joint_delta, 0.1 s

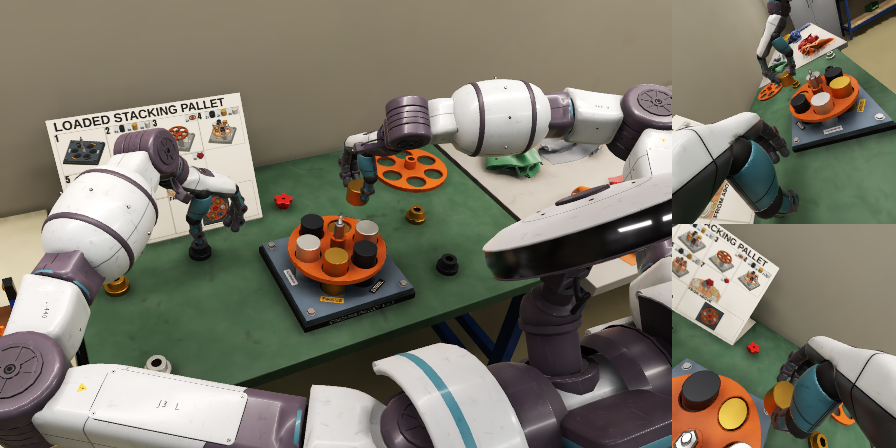R joints 144 35 -101 110 -113 74 -103, 774 -21 159, 1 0 -100, 100 4 1, 41, tips 21 28 153, 35 88 154, 9 90 154. L joints 122 64 -77 97 110 -68 -35, 756 302 128, 0 -1 -100, -41 91 -1, 55, tips 21 -20 153, 34 -95 154, 9 -95 154. Torso joints 280. Base. Camera -185 485 921, 70 -34 -63, -37 -92 8

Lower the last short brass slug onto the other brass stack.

R505460505518499533565485t503531491i498484496m500483495 L486523503467509491455501t500500500i500500500m500500500 B500500500
